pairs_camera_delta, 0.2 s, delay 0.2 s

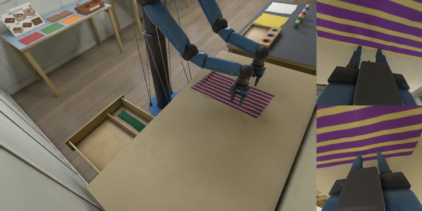R 487 -29 1110, 13 66 74, 75 42 -51, 45. L 627 -156 1201, 13 66 74, -75 -42 51, 45. Base. Camera 1698, -13 -66 -74

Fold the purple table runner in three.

R: position x=-6 y=+21 z=+16 rotation rx=+0.2 ry=+0.5 rz=+0.5 grip=-8 | L: position x=+2 y=+26 z=+9 rotation rx=+0.1 ry=+0.7 rz=+0.7 grip=-8 | base forward=+0 left=+0 turn_left=+0.0
